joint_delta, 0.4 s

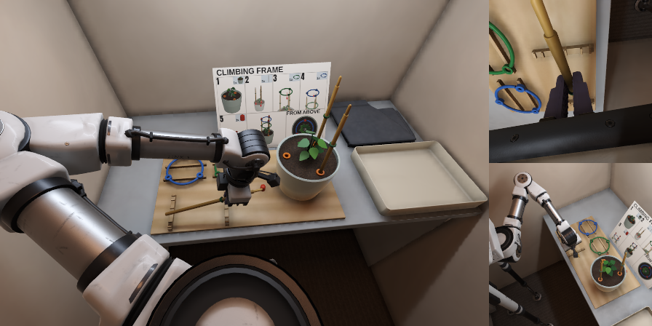R joints -59 108 101 142 -85 -83 3, 558 6 920, 10 25 -96, -99 -6 -12, 8. Torso joints 678. Camera 245 -8 1463, 62 -6 -78, -10 -100 0

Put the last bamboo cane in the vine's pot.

R399443296457347587569492
